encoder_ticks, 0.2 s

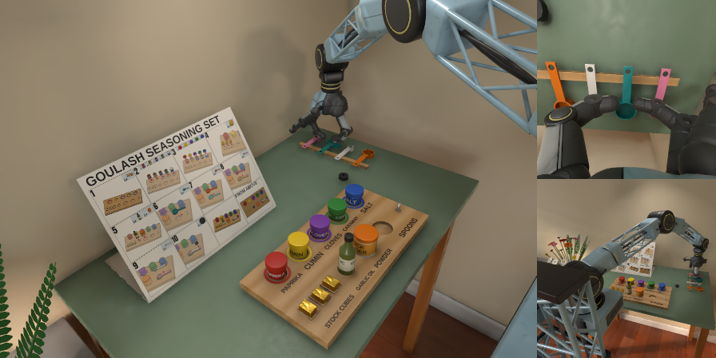R joints 22 70 -9 54 11 57 -38, 858 -393 42, 0 1 -100, 99 12 0, 21, tips 0 -24 158, 30 125 157, 0 20 160, -30 121 160. Torso joints 645. Camera 166 518 686, 60 -55 -58, -70 -72 -5
2301,2843,1942,2663,2170,2697,1611,21,0,-24,158,30,125,157,0,20,160,-30,121,160,645

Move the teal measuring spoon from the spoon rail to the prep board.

2301,2842,1941,2665,2171,2694,1612,21,0,-24,158,30,126,157,0,19,159,-30,125,157,645
